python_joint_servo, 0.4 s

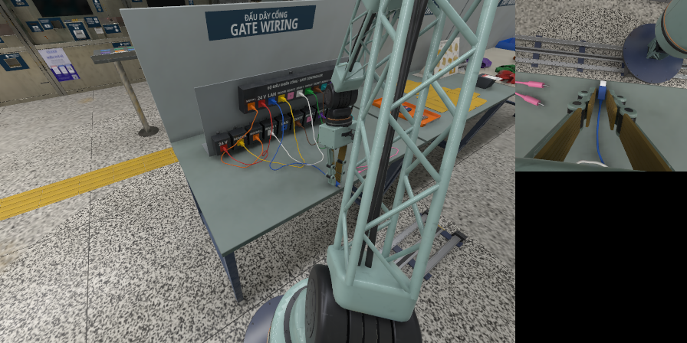R joints 41 31 124 -18 39 155, 393 -397 27, -29 0 -96, 1 100 0, 24. Torso joints 18. Base. Head -29 44. Camera 51 170 630, 62 -35 -70, -48 -88 0
arm.servo_j([0.710, 0.540, 2.172, -0.306, 0.682, 2.703])
arm.gripper.move(0.024)
torso.move(0.018)
base.move(0.000, 0.000, 0.000)
head.move(-0.505, 0.776)

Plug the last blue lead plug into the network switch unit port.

arm.gripper.move(0.000)
base.move(0.000, 0.000, 0.001)
